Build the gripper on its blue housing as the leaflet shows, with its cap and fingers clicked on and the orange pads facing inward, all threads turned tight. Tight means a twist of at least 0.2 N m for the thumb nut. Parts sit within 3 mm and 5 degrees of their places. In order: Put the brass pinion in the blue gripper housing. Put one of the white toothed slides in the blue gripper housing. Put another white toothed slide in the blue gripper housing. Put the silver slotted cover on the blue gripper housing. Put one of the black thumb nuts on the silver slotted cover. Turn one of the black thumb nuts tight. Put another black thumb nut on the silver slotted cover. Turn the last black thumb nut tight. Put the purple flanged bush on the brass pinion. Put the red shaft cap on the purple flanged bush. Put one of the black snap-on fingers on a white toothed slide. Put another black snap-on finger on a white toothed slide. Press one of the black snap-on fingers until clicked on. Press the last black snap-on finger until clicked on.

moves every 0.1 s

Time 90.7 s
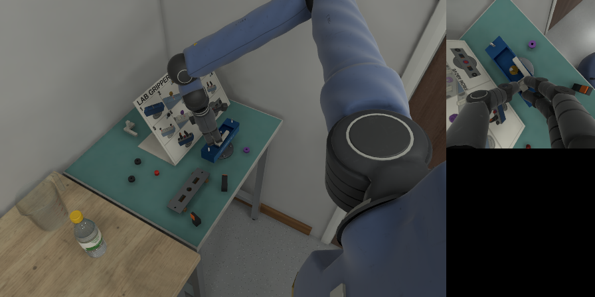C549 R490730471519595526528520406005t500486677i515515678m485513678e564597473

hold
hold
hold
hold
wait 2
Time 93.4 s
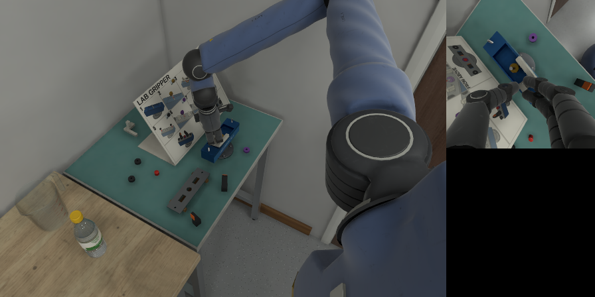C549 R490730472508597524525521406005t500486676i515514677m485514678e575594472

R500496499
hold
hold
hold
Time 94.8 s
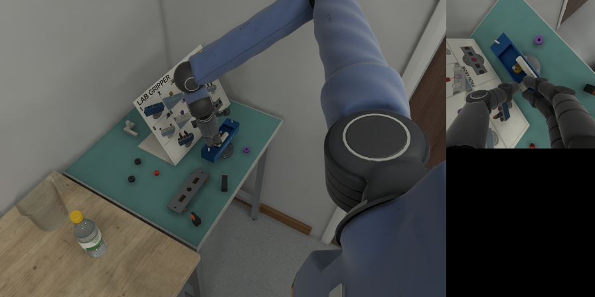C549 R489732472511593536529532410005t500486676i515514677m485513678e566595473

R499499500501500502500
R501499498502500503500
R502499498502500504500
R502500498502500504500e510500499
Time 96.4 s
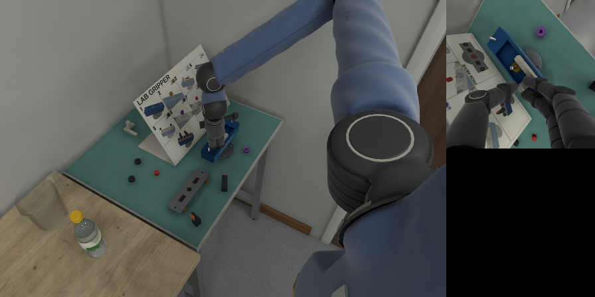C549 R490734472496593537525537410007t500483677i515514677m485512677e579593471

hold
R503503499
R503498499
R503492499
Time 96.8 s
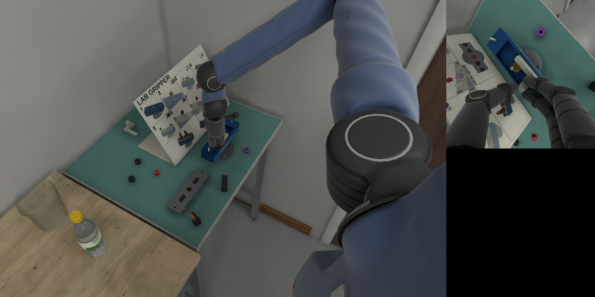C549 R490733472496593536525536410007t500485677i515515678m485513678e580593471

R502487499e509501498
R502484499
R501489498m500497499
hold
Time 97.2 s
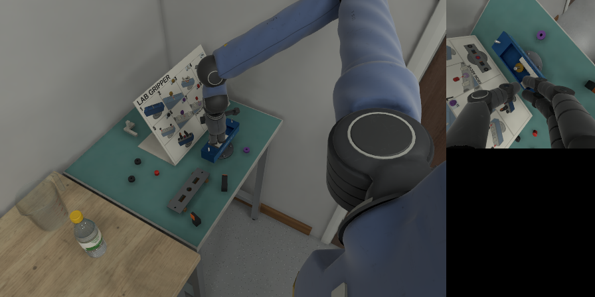C549 R491729472496593536525536410001t500489676i515513677m485513678e583592470

hold
Rt500502501i500499501m500498501
Rt500503501i500498501m500497501
R501498499i500497501m500496501
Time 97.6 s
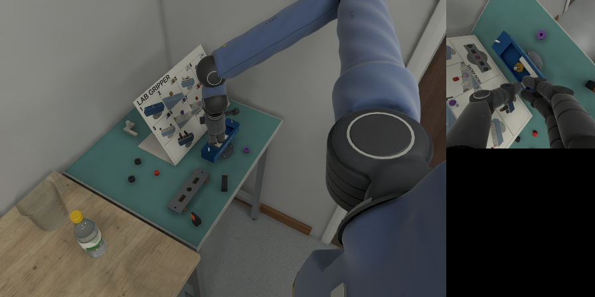C549 R490729472496593536525536410000t500491677i515512678m485510678e583592470

Ri500496500m500496500
Ri500495500
Rt500503499i500498500m500498499
Rm500498499
Rt500502499
hold
Ri500500499
hold
Rt500502499
Ri500499500m500498499
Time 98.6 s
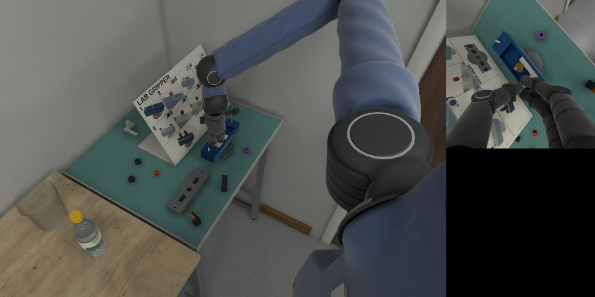C549 R490729472496593536525536410000t500493676i515509677m485507678e583592470

R501497499
R499487499498500501500t500498500i500502500m500502500
R497474499497499503500t500489500i500509500m500510500
R491460499495499506500t500485500i500514500m500513500
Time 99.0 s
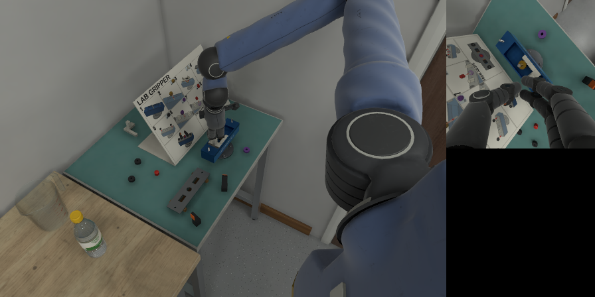C549 R489724472494594534524535409000t500491676i515510677m485509678e587591469

R485450499494499507500t500484501i500513501m500515501e532499491
R476447500495499506500e518505495
R467450501498499504500t500495500m500505500
R458454503499499503500
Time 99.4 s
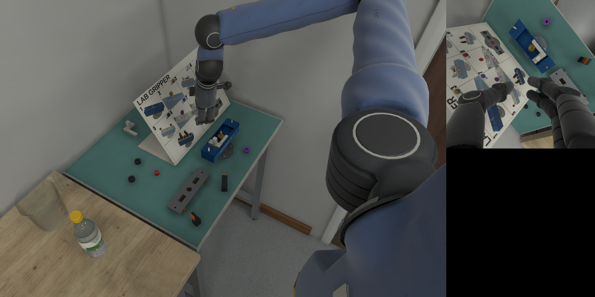C549 R480702472485595528523531408025t500475677i515523678m485523678e594592468

R454459505500500502500i500501500
R452463508500500502500e466506508
R451466510500500502500e461508508
R450471512500500502500e459506507
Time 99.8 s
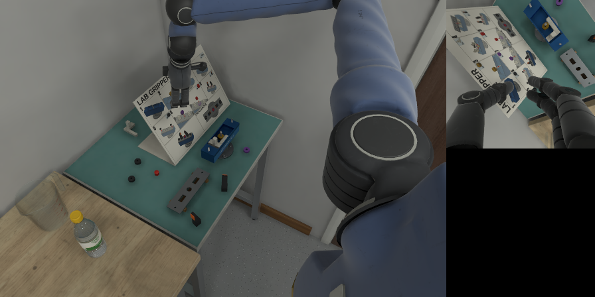C549 R460687476482595527523530407026t500475676i515523678m485523678e580594471

R448476515501500502500e455505507
R448482518501500502500
R447485521501500503500
R448492524
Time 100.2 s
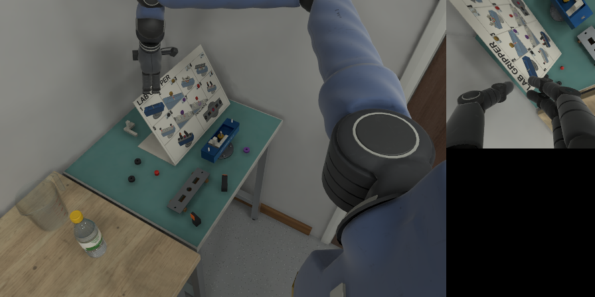C549 R434679486479594526522531407026t500475676i515524678m485523678e561595473

R449497526502500502500
R451504528501500503500
R453510529500500503500
R456517531499500502500
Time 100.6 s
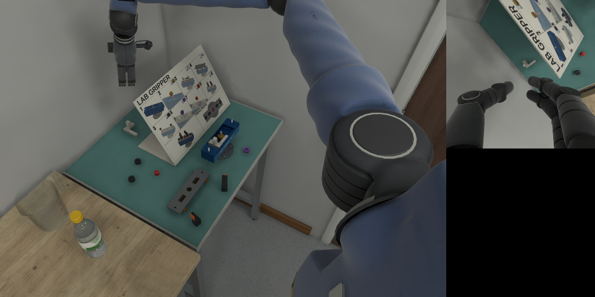C549 R414681497477594525521530407026t500475676i515524678m485523678e542597472

R460525531498499502500
R466533530496499502500
R472540528495500501500
R481548523495500500500
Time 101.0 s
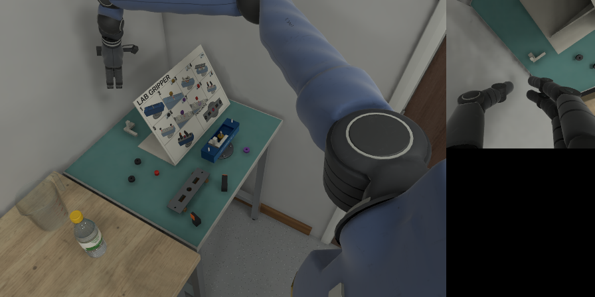C549 R397698511477596517522522405026t500475676i515524678m485523678e524600469

R489552517495499501500
R499555511495499501500
R507557504495499501500e481518494
R514556497496500501500e490516496
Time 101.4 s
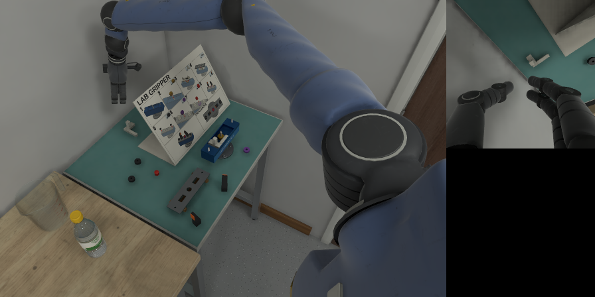C549 R396722514477597508523513404026t500475676i515524678m485523678e514607466

R517554492497500500500e493517496
R516543491
R511531492
R507517495500500501500
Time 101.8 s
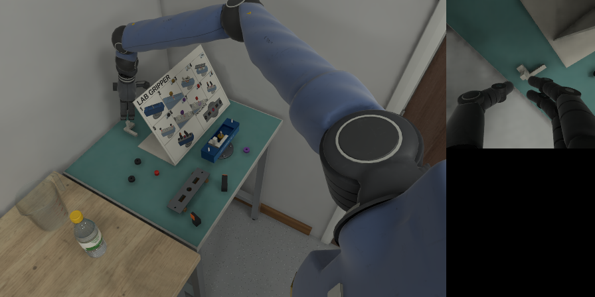C549 R400740511477597506523511403026t500475676i515524678m485523678e514612466

R505507497
R503501498
hold
hold
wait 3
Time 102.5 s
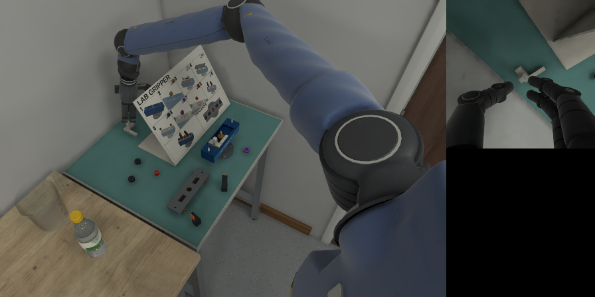C549 R401741511477597506523511403026t500475676i515524678m485523678e514612466

R502497499
hold
hold
hold
R498507500496501500500
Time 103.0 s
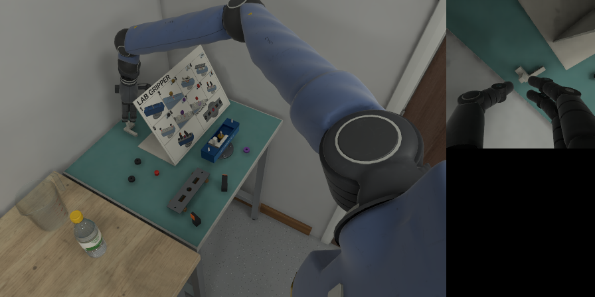C549 R401741511477597506523511403026t500475676i515524678m485523678e514612466

R496516502492501499500
R496521502492501499500
R498520501495501500500
R500515500498501500500
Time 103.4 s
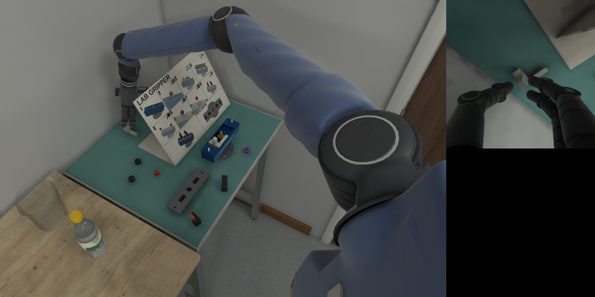C549 R399750512478597496522501402026t500475676i515524678m485523678e505619462

R502510499
hold
hold
R502498498
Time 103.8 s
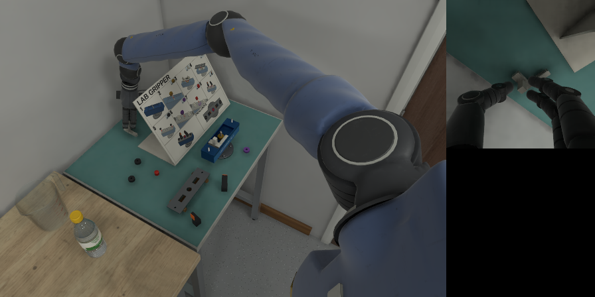C549 R399753512478597495522500402026t500475676i515524678m485523678e503621461

hold
R501499499t500504500i500495500m500496500
hold
Rt500504500i500495500m500495500
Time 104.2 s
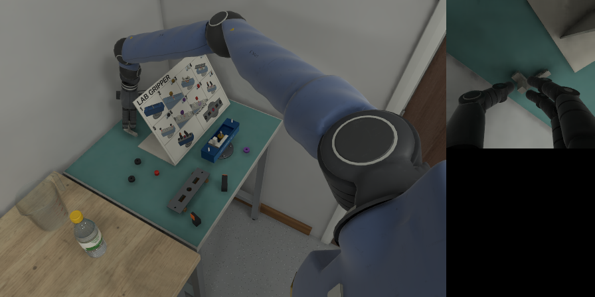C549 R399753512478597495522500402023t500476676i515522678m485522678e503621461

Rt500504500i500494500m500495500
Rt500504500i500495500m500495500
Rt500504500i500494500m500495500
Rt500504500i500494500m500495500
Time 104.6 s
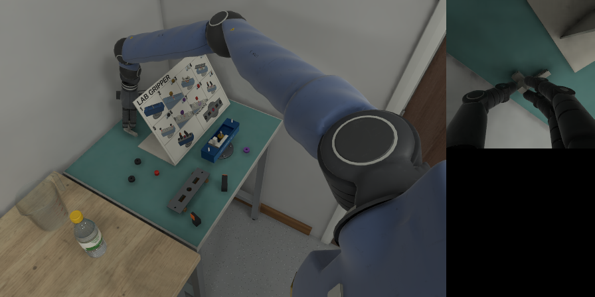C549 R399753512478597496522500402010t500482676i515515678m485515678e503621461

Rt500504500i500494500m500495500
Rt500499500i500494500m500499500
Rt500501499i500499499m500499499
Rt500503499i500499499m500498499
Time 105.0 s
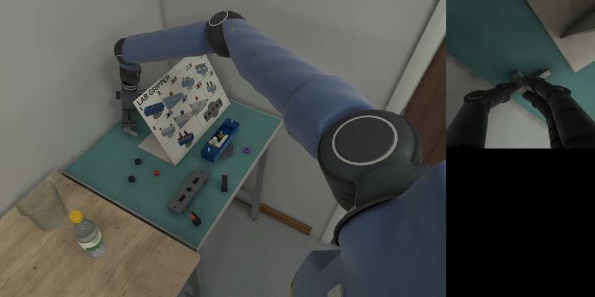C549 R399753512478597495522500402007t500482677i515510679m485513678e503621461

Rt500505499m500497499
Ri500499499
Rt500503499i500498499
hold
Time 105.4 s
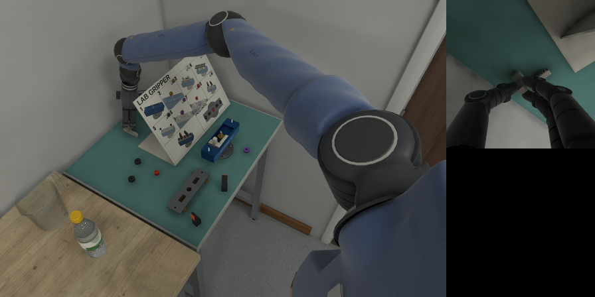C549 R399753512478597495522500402005t500484677i515511678m485513678e503621461

R501495499
R500484500500501500500
R498470500500503500500
R495454501501506500500
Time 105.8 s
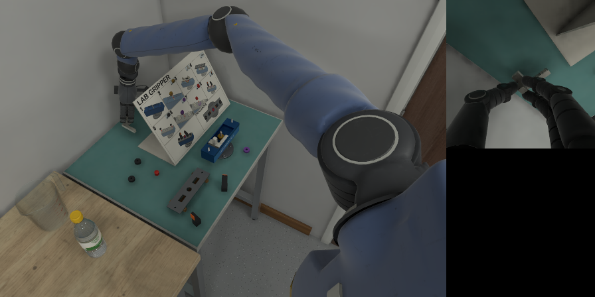C549 R398745513478597497518501402005t500484676i515511678m485514678e505618462

R492444502502508500500
R492438502504511501500
R494436500505513501500
R500435499506514502500e515480507
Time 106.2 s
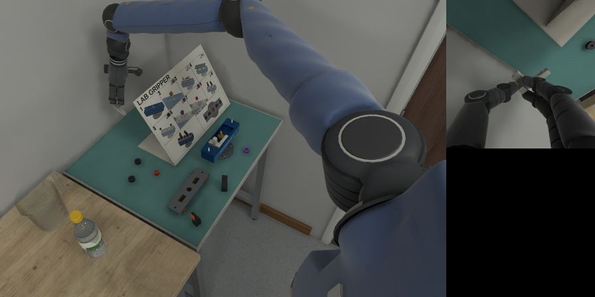C549 R395719514476597507501507400005t500484676i515511678m485513678e513609466

R504437497506514502500
R511438495506515503500
R518440492506516503500
R526444491505516503500
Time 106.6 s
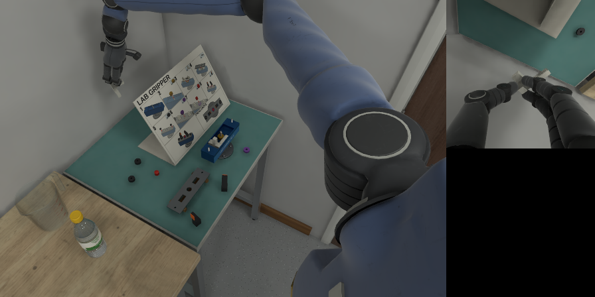C549 R401693512475594522478516404005t500484676i515511678m485513678e526600470

R533447488504517503500
R541455487501517503500
R548463485499517503500e539495504
R555474484497518503500e543498504
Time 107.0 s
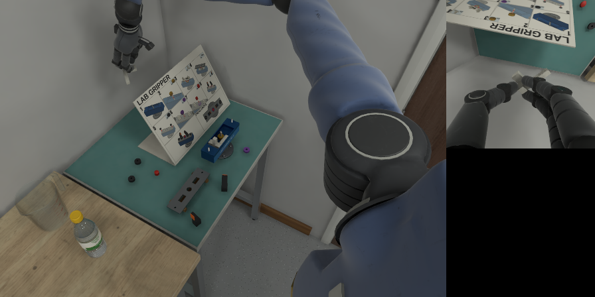C549 R419675507476592530454516413005t500484676i515511678m485513678e545596473

R558485483496518502500e544499502
R561495484495517502500e546499501
R561504484495517502500e547497498
R560512485495517502500e548496496
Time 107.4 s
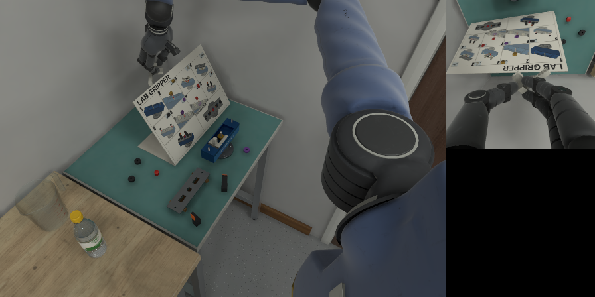C549 R441674502479593531435510425005t500484676i515511678m485513678e567595473

R559518485496517502500e547495494
R558525487496517502500e544496493
R556529488496516502500e541498492
R553532489496516502500e539498491
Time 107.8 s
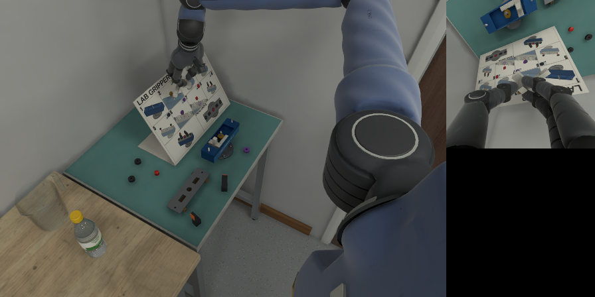C549 R465684497483594531418504443005t500484676i515511678m485513678e587593469

R551535489497515502500e538500490
R549539490497514502500e534499490
R547541491497514502500e531501490
R545544493496512503500e530504490
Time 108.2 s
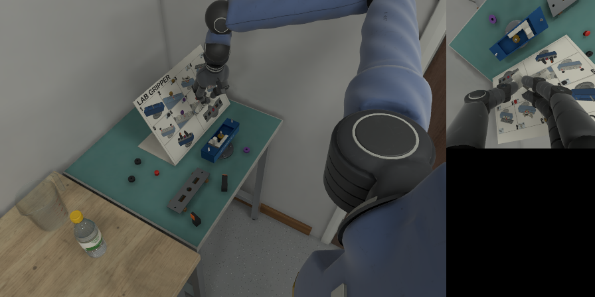C549 R489704493487594530406499465005t500484676i515511678m485513678e602593465

R541545494495511505500e532504488
R538548495493509507500e536510485
R533545496492507509500e537514484
R524539498494504507500e525514488
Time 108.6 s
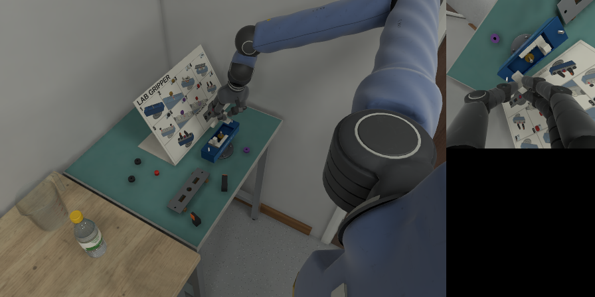C549 R502722491483595524403488477005t500484676i515511678m485513678e616596459

R513529498498502504500
R504515498
hold
hold
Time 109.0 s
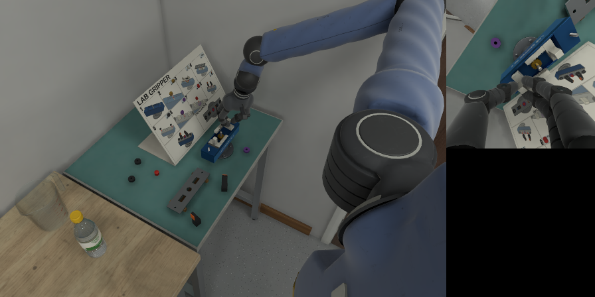C549 R505730491480595523403485479005t500484676i515511678m485513678e619598458

R499498499
hold
hold
R499499499
R498499499
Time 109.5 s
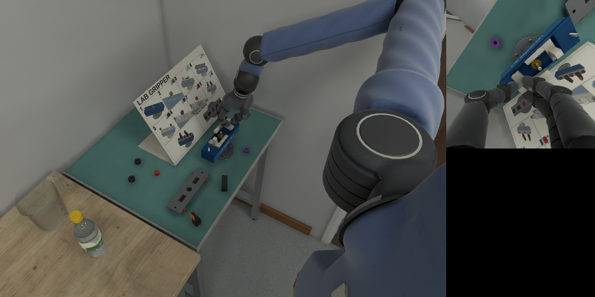C549 R505730491480595523404485479005t500484676i515511678m485513678e619598458

R498499499
hold
hold
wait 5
R499501499499500501500
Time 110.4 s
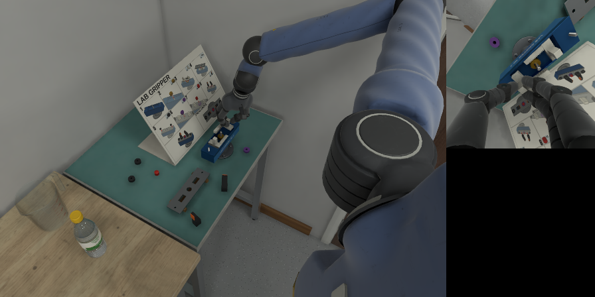C549 R505730491480595523404485479005t500484676i515511678m485513678e619598458

R499503498499501503500
R499503498i500499500m500496498
R501502498
R502501498
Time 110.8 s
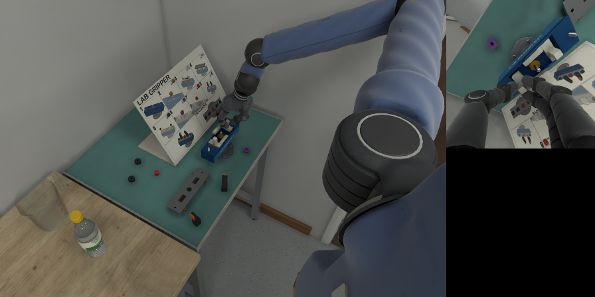C549 R504732491478595522404482480005t500484676i515511678m485513678e620599458

R503500497
R502499498499499498500
R500499499498499497500
R497500500498500496500
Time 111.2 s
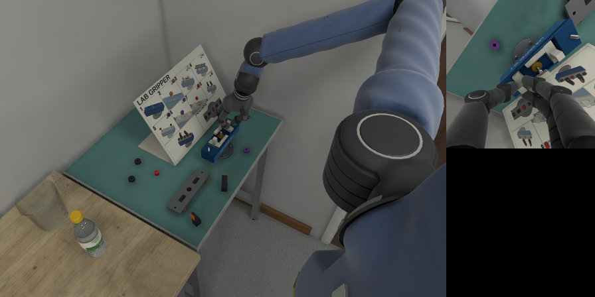C549 R505733490480596520403484479005t500484676i515511678m485513678e619599458

R497501500498500496500
R497501500498500497500
R498501500498500497500
R499500499
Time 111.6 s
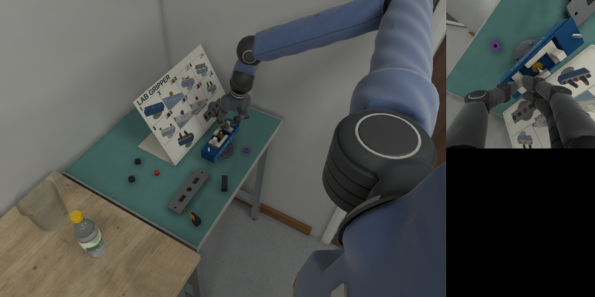C549 R505734491484597517403488480005t500483677i515510678m485513677e613598461

hold
hold
R498501499501500498500
R497503498502499496500e484503507
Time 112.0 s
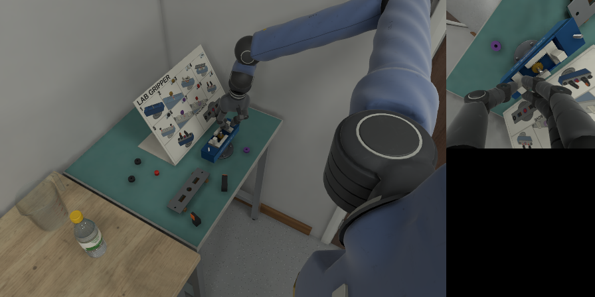C549 R504734491486597518403490479005t500483677i515510678m485512677e612598461

R496503498503499494500t500504499m500498500
R496502498504500494500
hold
R499500498501500498500
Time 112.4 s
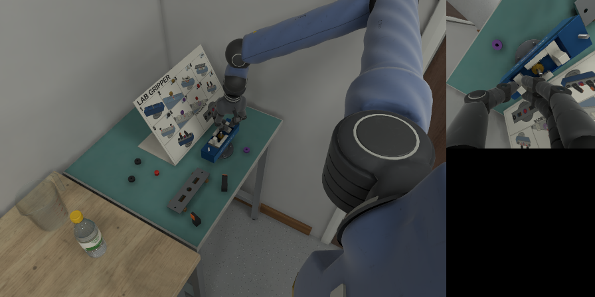C549 R503735490492597522402497479005t500483677i515510678m485512678e605598464

hold
R500499499
hold
R500495499499500500500
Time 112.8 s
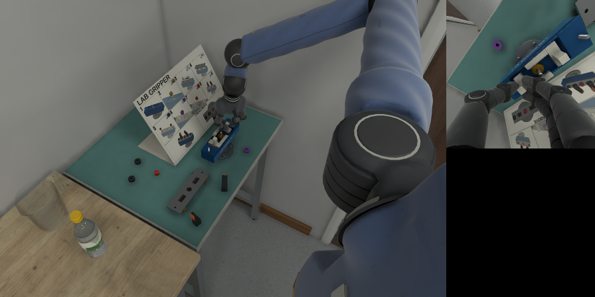C549 R503735490493597522402498478005t500483677i515511678m485512678e604598464

R500491500496500499500
R501490502489502497500
R501491504483503495500
R500494503487502496500
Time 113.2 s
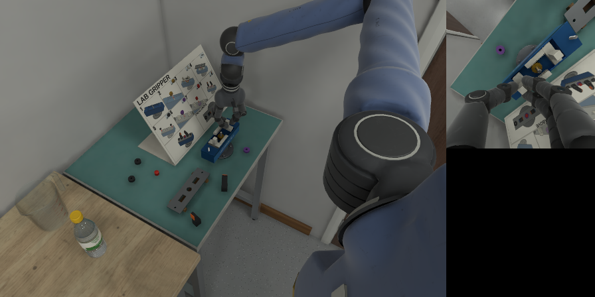C549 R504732491497600505402498481005t500484677i515511679m485513678e602597465

R500496501
Re496504502
hold
hold
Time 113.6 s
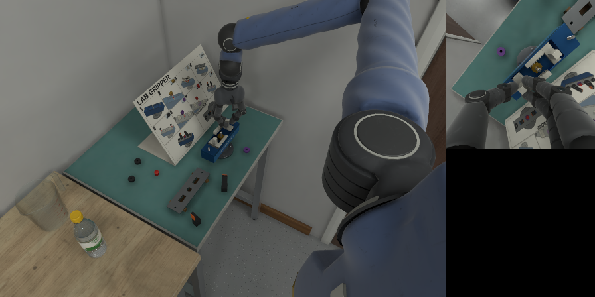C549 R504731491498600503402499481005t500484677i515511679m485513678e600598466

hold
hold
hold
hold
hold
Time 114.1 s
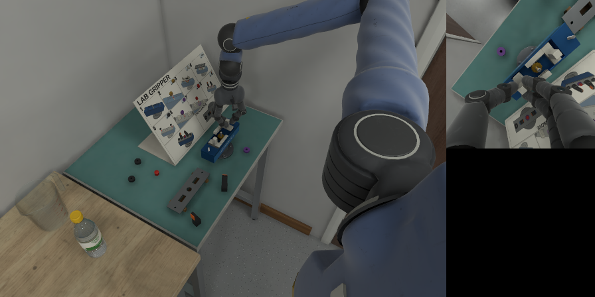C549 R504732492498600503402499481005t500484677i515511679m485513678e600598466

hold
hold
R501500499500500505500
R502501499499501509500
R504502499500501508500
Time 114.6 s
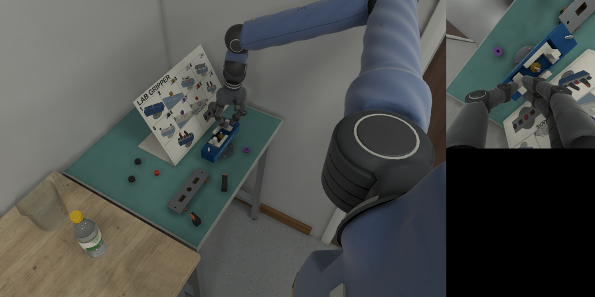C549 R504732492491600502402492482005t500484677i515511679m485513678e605598464

R504502499501500505500
R504501498
R502500497499500500500
R501499498499500498500
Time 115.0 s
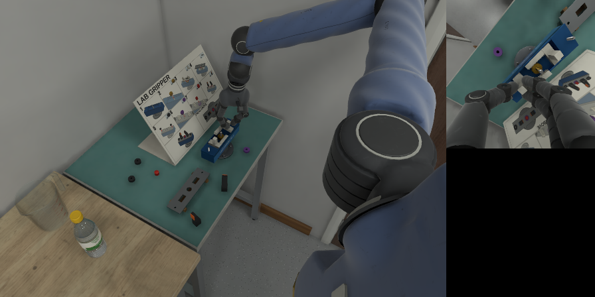C549 R505733491488599503402489482005t500484677i515511679m485513678e609599463

R499499499499500497500
R499500499498500496500
R499501500497500496500
R499501500498500496500
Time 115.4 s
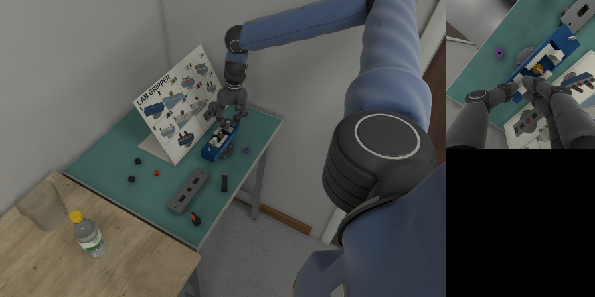C549 R505734491493600500402493482005t500484677i515511679m485513678e604598465

R499501499498500497500
R500500499499500497500
hold
R500499499
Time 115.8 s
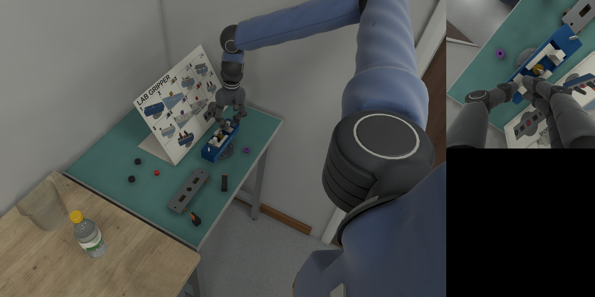C549 R505735492497600498402497482005t500484677i515511679m485513678e600598466

hold
hold
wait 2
R501498498
hold
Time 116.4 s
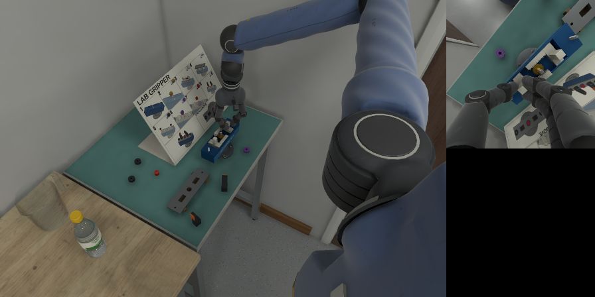C549 R505735492497600498402497482005t500484677i515511679m485513678e600598466

hold
hold
R501499499
R500500499499500499500
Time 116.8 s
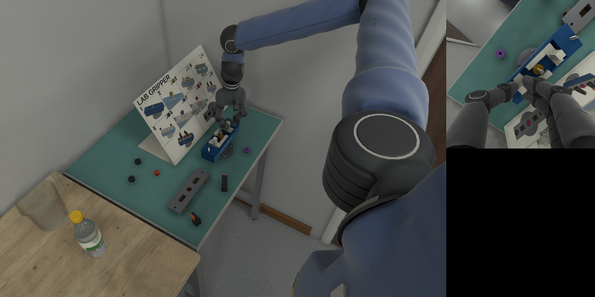C549 R505735492497600498402497482005t500484677i515511679m485513678e600598466

R499500499500501498500
R499500499501500497500e488505503
R499501498502500497500e488505504
R498501497504500497500e485500505
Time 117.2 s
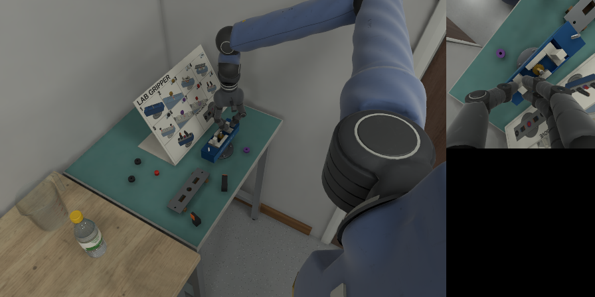C549 R504735492500600499402500482005t500484677i515511679m485513678e597599467

R499500497505499496500
R499499497505499497500
R499500497504499498500
R500499498503499498500
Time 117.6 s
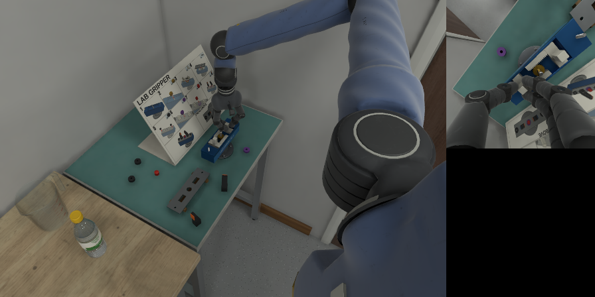C549 R504736491505600506402506481005t500484677i515511679m485513678e593598468

R500499498
hold
hold
hold
Rt500501499m500498499
